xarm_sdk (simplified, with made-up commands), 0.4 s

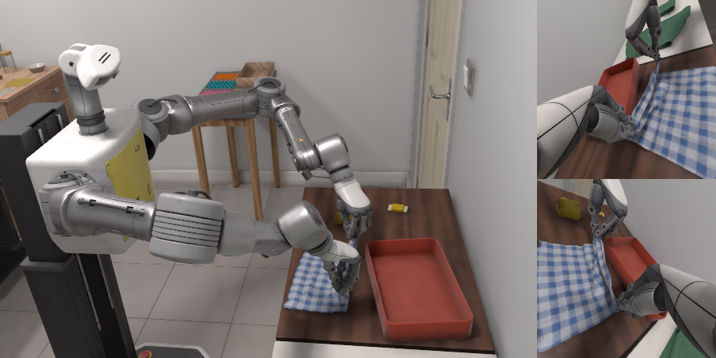R 626 -101 872, -7 -5 -100, 83 55 -8, 0, tips 19 54 134, 28 59 137, 6 49 133, -11 51 132. L 659 113 870, -2 3 -100, -64 77 4, 0, tips 18 -45 135, 25 -53 135, 7 -55 137, -11 -52 131. Base. Camera 670 -1062 1681, -17 86 -47, 99 15 -8
right.set_servo_cartesian([626.4, -100.7, 871.8, -175.2, 0.0, 123.7])
right.set_gripper_position(0)
right.move_thumb(19.1, 53.8, 133.6)
right.move_index(27.9, 58.6, 137.0)
right.move_middle(5.7, 48.9, 133.4)
right.move_ring(-11.1, 50.9, 131.6)
left.set_servo_cartesian([659.0, 112.9, 870.0, 177.8, 0.4, -140.2])
left.set_gripper_position(0)
left.move_thumb(17.5, -45.1, 135.1)
left.move_index(24.8, -52.8, 135.3)
left.move_middle(6.5, -54.6, 137.1)
left.move_ring(-11.3, -51.5, 131.5)
base.move(0.0, 0.0, 0.0)

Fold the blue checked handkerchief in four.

right.set_servo_cartesian([560.3, -90.1, 855.0, -181.4, 0.0, 124.2])
right.set_gripper_position(5)
right.move_thumb(20.1, 69.9, 126.7)
right.move_index(21.7, 40.8, 130.1)
right.move_middle(5.6, 46.9, 132.4)
right.move_ring(-11.5, 51.6, 131.5)
left.set_servo_cartesian([601.0, 123.5, 850.0, 190.7, 0.1, -140.0])
left.move_thumb(20.5, -67.7, 126.1)
left.move_index(21.6, -40.8, 130.1)
left.move_middle(5.8, -44.8, 132.1)
left.move_ring(-11.3, -52.3, 131.5)
base.move(0.0, -0.1, 0.0)
